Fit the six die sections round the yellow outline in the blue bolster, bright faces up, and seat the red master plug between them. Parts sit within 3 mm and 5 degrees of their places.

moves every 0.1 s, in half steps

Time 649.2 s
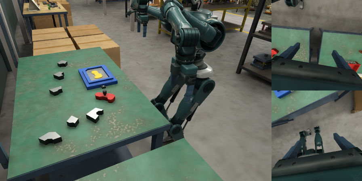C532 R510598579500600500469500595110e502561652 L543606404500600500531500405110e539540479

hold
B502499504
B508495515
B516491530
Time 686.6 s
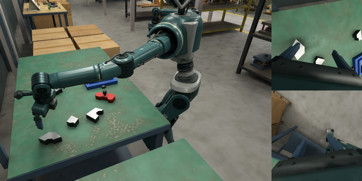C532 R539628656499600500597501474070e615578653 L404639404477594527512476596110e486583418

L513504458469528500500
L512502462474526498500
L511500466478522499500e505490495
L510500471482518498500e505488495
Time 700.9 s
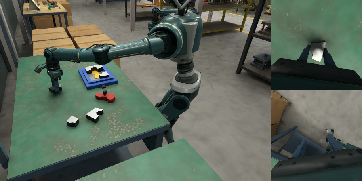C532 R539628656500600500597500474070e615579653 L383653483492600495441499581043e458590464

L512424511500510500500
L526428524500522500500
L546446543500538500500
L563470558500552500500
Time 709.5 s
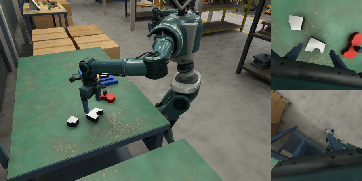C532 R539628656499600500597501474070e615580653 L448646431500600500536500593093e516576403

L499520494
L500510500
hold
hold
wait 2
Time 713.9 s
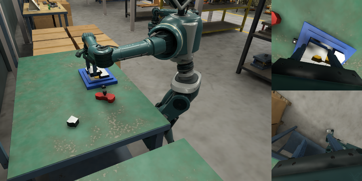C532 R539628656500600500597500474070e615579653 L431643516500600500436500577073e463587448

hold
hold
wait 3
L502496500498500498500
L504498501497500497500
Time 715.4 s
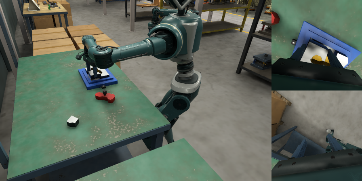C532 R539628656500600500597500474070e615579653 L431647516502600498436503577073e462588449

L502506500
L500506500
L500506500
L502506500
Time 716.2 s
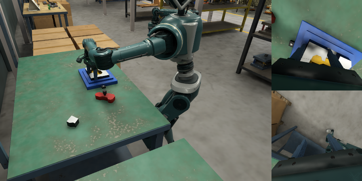C532 R539628656500600500597500474070e615579653 L431652516502600498436503577073e463590450

hold
hold
L500496500
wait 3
L500500500500500500510
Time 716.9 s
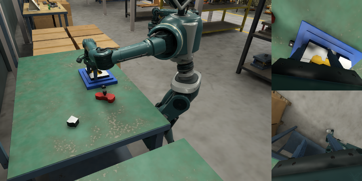C532 R539628656500600500597500474070e615579653 L431652516502600498436502577073e463590450

L500500500500500500507
hold
hold
L502498500
L502488500
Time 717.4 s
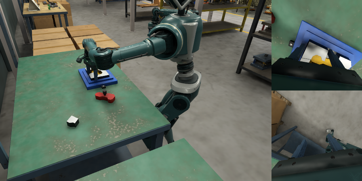C532 R539628656500600500597501474070e615579653 L431651516502600498436502577080e463590450

L502474500
L500462498
L500458492500496500484
L498468479500488500500
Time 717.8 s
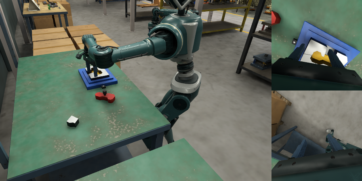C532 R539628656500600500597500474070e615579653 L431644515501600498435502576077e463588449

L497482456500476500500
L497494428500460500500
L496498403500446498500
L494500382502434500500
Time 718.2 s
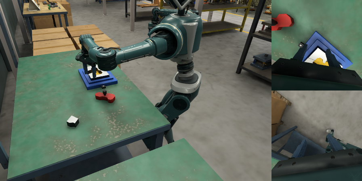C532 R539628656500600500597501474070e615579653 L431642501502600499417502556064e468586438

L493500370502428500500
L492502365500426500500
L492500365500428500500
L492500365500428500500
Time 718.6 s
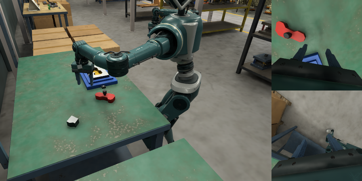C532 R539628656499600500597501474070e615579653 L430642477502600500401502512064e482584421

L492500363500426500500
L494500366500426500500
L493500368500426502500
L492500365500426502500
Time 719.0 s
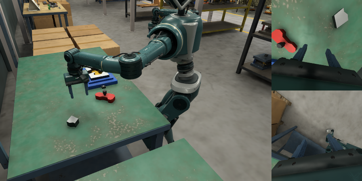C532 R539628656499600500597501474070e615579653 L428642445501600500412501452064e495581412

L493500372500430500500
L494500386500438500500
L496506411498452500500
L497524438498466500500
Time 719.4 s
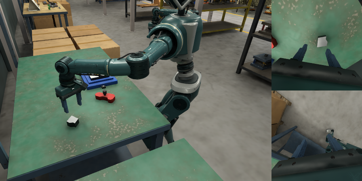C532 R539628656499600500597501474070e615579653 L427642421500600500442500418064e500579409

L498534463500480500500
L499528485
L499516496
L500508502498500502500
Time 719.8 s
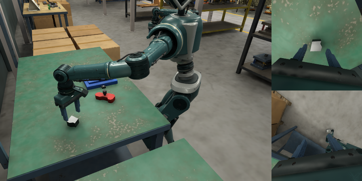C532 R539628656500600500597501474070e615579653 L427648416500600500450501413064e500579409

L500504500
L500502500500500500500
hold
hold
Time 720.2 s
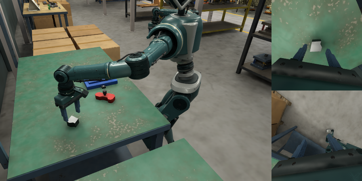C532 R539628656500600500597501474070e615579653 L427648416500600500450500413064e500579409

L498510502500500500496
L495522503
L495530503
L496530501
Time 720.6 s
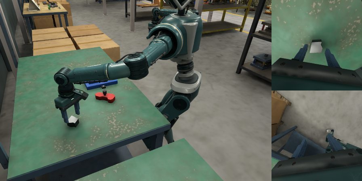C532 R539628656500600500597501474070e615579653 L426651416500600500450500413060e499580410

L498528500
L500524500
L500516502
L500510502500500500460
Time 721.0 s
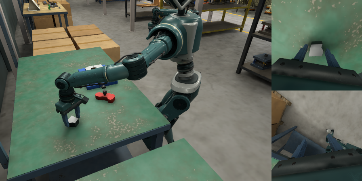C532 R539628656500600500597501474070e615579653 L426657416500600500450500413060e498581410

L500504500500500500460
L500502500500500500460
L500500500500500500460
L500500500500500500490
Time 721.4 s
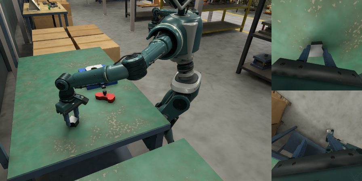C532 R539628656500600500597501474070e615579653 L426658416500600500450500413043e497581410

L500500500500500500490
L500498500500500500490
L500492500
L500482500
L500458500
L500440502500502500500
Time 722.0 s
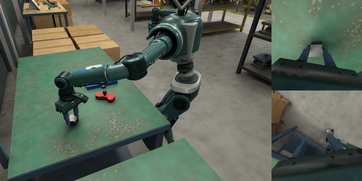C532 R539628656500600500597500474070e615579653 L426654416500600500450500413043e498580410

L500426510500510500500
L502428521500520500500
L500448539500536500500
L500472555500552500500
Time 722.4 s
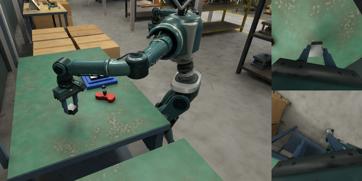C532 R539628656500600500597501474070e615579653 L426641421500600500438500422043e500579409

L499488571500564500500
L499494580500574500500
L501498582500578500500
L501498582500576500500
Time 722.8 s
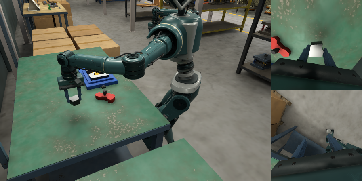C532 R539628656500600500597500474070e615579653 L426640437500600500407500464043e496580411

L501498582500576500500
Re500502500 L500496584500578502500e469502520
L500496584500578502500e467502522
L500496584500576500500e464504525
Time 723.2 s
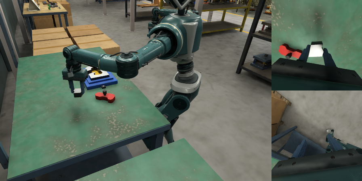C532 R539628656499600500597501474070e615580653 L426639454500600500402500520043e489582415

L503500582498576500500e461504529
L501496582500578500500e462508533
L501496582500578500500e462506533
L501498582500576500500
